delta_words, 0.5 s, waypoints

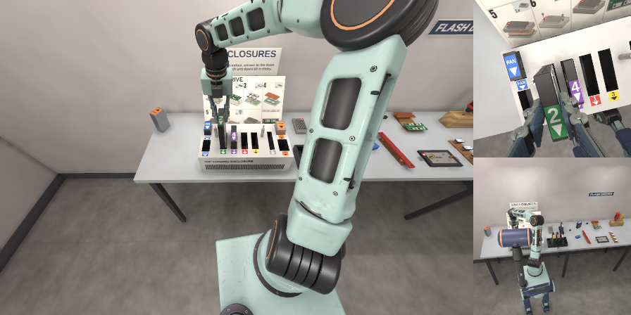R -61 432 532, 0 100 10, 100 0 1, 25. Base. Head -9 53. Camera 690, 0 80 61, 100 0 0

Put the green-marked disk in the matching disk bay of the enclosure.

R down 45 away 9 tipnear 4 close 25 B500500500
